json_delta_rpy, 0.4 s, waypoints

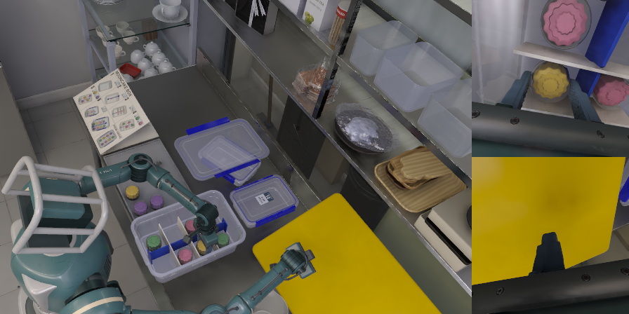R 758 -276 152, 62 17 -76, 0 97 22, 0. L 490 -20 51, 0 -1 -100, 0 100 -1, 57. Base. Camera 55 -693 1508, 40 52 -76, 86 -49 11

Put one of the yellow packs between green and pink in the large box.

{"right": {"position": {"x": 0.0, "y": 0.0, "z": 0.1}}, "left": {"position": {"x": 0.7, "y": -0.2, "z": -12.1}, "rotation": {"roll": -0.4, "pitch": -0.4, "yaw": 0.0}, "grip": 0.62}, "base": {"forward": 0.1, "left": 0.2, "turn_left": 0.0}}
